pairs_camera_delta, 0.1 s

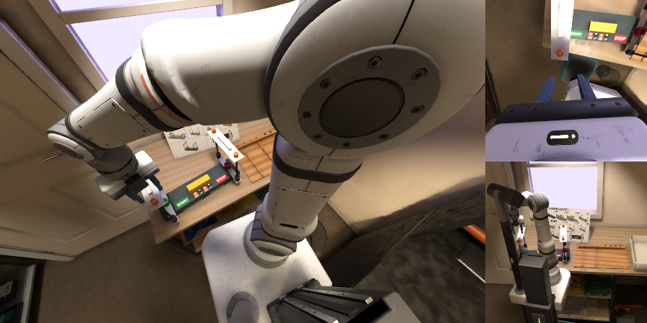R -262 87 455, 0 59 81, 68 -59 43, 45. Base. Head -23 54. Camera 776, 0 -59 -81

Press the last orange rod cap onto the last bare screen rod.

done
